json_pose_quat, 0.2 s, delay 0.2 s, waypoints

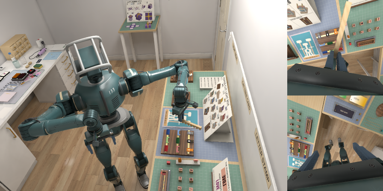R 407 -88 407, 0 0 -100, 0 -100 0, 110. L 355 384 313, 0 1 -100, 52 -86 -1, 11. Base. Camera 1144 -39 1283, -73 21 -65, 37 92 -13
{"right": {"position": [0.407, -0.088, 0.407], "rotation": [0.000, -1.000, 0.000, 0.000], "gripper": 0.110}, "left": {"position": [0.355, 0.384, 0.313], "rotation": [0.005, -0.964, -0.267, -0.002], "gripper": 0.011}, "base": [0.000, 0.000, 0.000]}

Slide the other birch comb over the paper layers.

{"left": {"position": [0.350, 0.379, 0.320], "rotation": [0.003, -0.964, -0.265, 0.002], "gripper": 0.007}}
